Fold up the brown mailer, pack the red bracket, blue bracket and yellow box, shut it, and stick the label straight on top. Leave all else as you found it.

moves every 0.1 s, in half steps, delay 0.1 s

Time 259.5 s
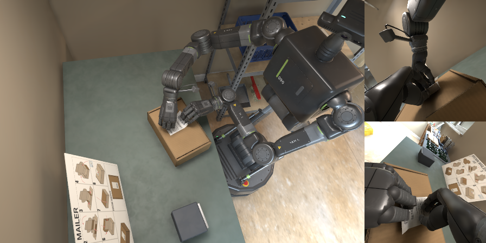C562 R508768381500600503493503400014t515532624i521560625m504561625r487562622l472564609e542730472 L522764389434568469562573528000t515458623i521448625m504448624r488452621l472449610e608751341

hold
Ri500503502 Lt500493498i500506498m500503499
Rm500501501 Lt501500500i500501500m500501500r500501500
Ri500504502 Lt500501500i500499500m500499500r500499500l500499500
Ri500505501 Lt500501500i500498500m500498500r500498500l500498500
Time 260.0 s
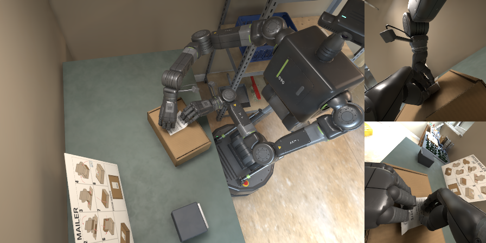C562 R508768381501600502493502400013t515532624i521559625m504561625r487562622l472564609e542730472 L522764389434568469562573528000t516459624i521447625m503448625r488452621l472449610e608751341

Ri500505501 Lt500502500i500497500m500497500r500497500l500497500
Ri500506501 Lt500502500i500497500m500497500r500497500l500496500
Lt501508500i500493500m500493500r500490500l500491500
Ri500506502 Lt501509500m500493500r500492500
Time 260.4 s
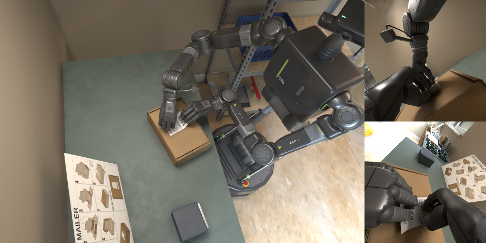C562 R508768381500600502493502400014t515532624i521560625m504561625r487562622l472564609e542730472 L522765389434568469562573528003t515462624i521444625m503445624r488449621l472446609e608751341

Lt501508500i500495500m500495501r500492500l500494500
Lt501506500r500494500l500495500
hold
Ri501506501 Lt500501500m501499500
